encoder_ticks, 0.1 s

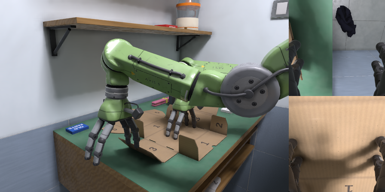R joints -21 18 20 55 143 114 73, 537 -21 15, 1 0 -100, 0 100 0, 126, tips 18 -75 146, 18 74 147, -18 74 147, -18 -74 147. L joints 16 12 27 67 128 131 26, 534 344 77, 1 7 -100, 0 100 7, 126, tips 19 74 147, 18 -70 148, -18 -70 148, -18 74 146. Torso joints 718. Base. Camera 135 670 366, 64 -72 -26, -75 -67 1
1811,2249,2279,2677,3672,3340,2884,126,18,-75,146,18,74,147,-18,74,147,-18,-74,147,2225,2184,2352,2806,3508,3537,2342,126,19,74,147,18,-70,148,-18,-70,148,-18,74,146,718,0,0,2048

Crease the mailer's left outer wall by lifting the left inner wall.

1811,2254,2260,2666,3686,3313,2895,117,18,-63,150,18,65,150,-18,70,149,-18,-67,149,2248,2207,2333,2784,3526,3513,2337,126,18,73,147,18,-86,141,-18,-84,142,-18,73,147,717,0,0,2048
